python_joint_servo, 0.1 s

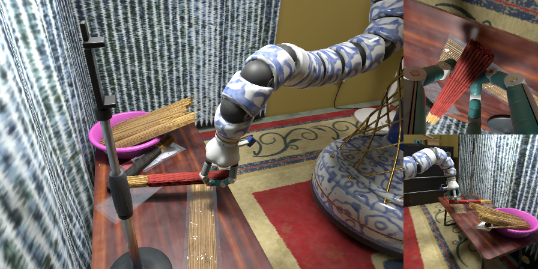R joints -62 13 30 15 32 -37 -46, 777 41 69, 13 -19 -97, 26 95 -16, 23, tips 0 -31 147, 5 13 140, -6 13 141. Torso joints 123. Camera 964 574 559, -23 -82 -52, -96 28 -1
arm.servo_j([-1.087, 0.230, 0.532, 0.267, 0.561, -0.651, -0.804])
arm.gripper.move(0.023)
arm.move_thumb(0.000, -0.031, 0.147)
arm.move_index(0.005, 0.013, 0.140)
arm.move_middle(-0.006, 0.013, 0.141)
torso.move(0.123)

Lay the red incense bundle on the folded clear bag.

arm.servo_j([-1.014, 0.218, 0.533, 0.282, 0.609, -0.637, -1.015])
arm.gripper.move(0.008)
arm.move_thumb(0.000, -0.002, 0.134)
arm.move_index(-0.008, -0.004, 0.128)
arm.move_middle(0.008, -0.004, 0.128)
